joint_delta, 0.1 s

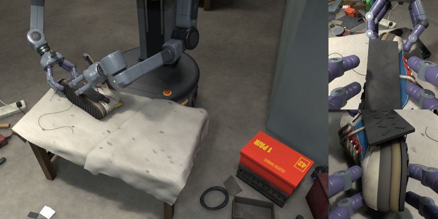R joints -6 72 -36 99 -48 34 172, 508 -229 466, 31 72 -63, 92 -39 0, 61, tips 22 -39 176, 22 42 176, -22 41 176, -22 -34 176. L joints 16 6 -19 84 -120 86 -171, 550 -109 537, -10 -76 -64, -98 18 -5, 68, tips 22 44 176, 22 -44 176, -22 -43 176, -22 43 176. Torso joints 359. Camera 1419 614 1372, -68 -26 -69, -34 94 -1

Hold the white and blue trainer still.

R501500499500498500501486t500510498i500485498m500489498r500512497 L499498503503497504501504t500504500i500496500m500495500r500504500
